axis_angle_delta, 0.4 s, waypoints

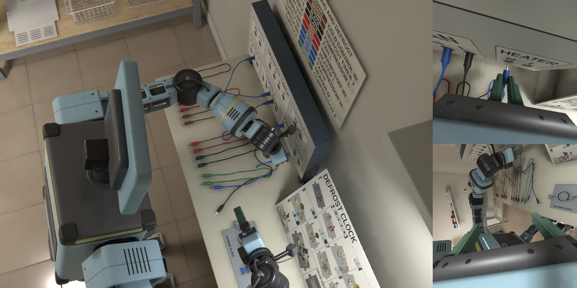R 407 -232 388, 2 84 -55, 23 -54 -81, 110. L 649 35 121, 43 -2 -90, 0 -100 2, 12. Base. Camera 257 -527 1623, 10 41 -91, 96 -29 -2

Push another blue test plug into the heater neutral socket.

right position: 0.0 0.0 0.0
left position: 0.3 0.0 0.1; rotation: 0.04 1.00 0.01 2.8; gripper: 0.0
base: 0.0 0.0 0.0
